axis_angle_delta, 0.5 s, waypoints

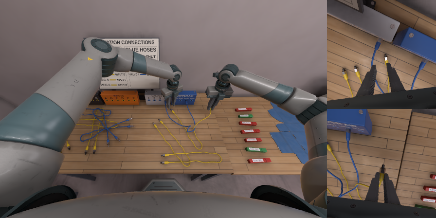R 587 -306 123, 0 0 -100, 0 -100 0, 12. L 638 -54 88, -1 0 -100, 53 -84 0, 30. Base. Head 0 52. Camera 132 -2 701, 61 0 -79, 0 -100 0

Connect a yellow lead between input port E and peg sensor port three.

right position: 0.0 -0.1 0.0; rotation: 0.31 -0.43 0.85 0.1; gripper: 0.0
left position: -0.1 -2.3 -5.4; rotation: -0.24 -0.95 -0.21 0.1
base: 0.0 0.0 0.0
